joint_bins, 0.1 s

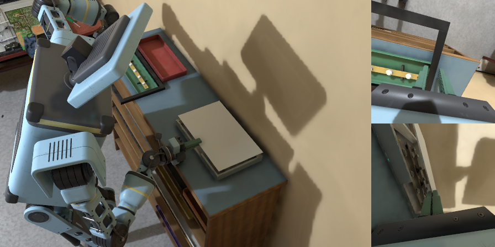R joints 33 11 -56 109 -56 -42 156, 485 35 60, 94 34 -2, 1 1 100, 2. L joints 90 118 -96 100 96 -62 0, 182 685 35, 1 0 -100, -34 94 0, 26. Torso joints 441. Camera 248 -1037 1364, 11 67 -74, 99 -15 2

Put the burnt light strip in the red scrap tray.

117 127 144 132 125 139 124 0 128 131 137 135 128 120 130 60 128
